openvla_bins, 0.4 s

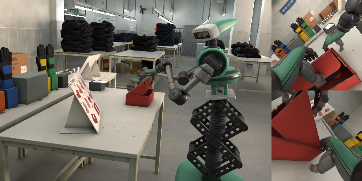R -16 11 2197, -24 97 -4, -56 -17 -81, 60, tips 15 9 124, 21 84 125, 4 84 125, -12 85 122, -28 87 109. L 75 -60 2077, -32 90 28, 90 39 -20, 61, tips 15 -8 124, 21 -84 125, 4 -84 126, -13 -84 122, -28 -87 109. Base. Camera 1305, 5 -98 -21

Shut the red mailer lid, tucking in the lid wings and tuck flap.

128 128 128 128 128 128 159 128 128 128 128 128 128 128 128 128 128 128 128 128 128 128 130 143 130 128 128 129 123 128 128 128 128 128 128 128 128 128 128 128 128 128 128 128 128 128 128
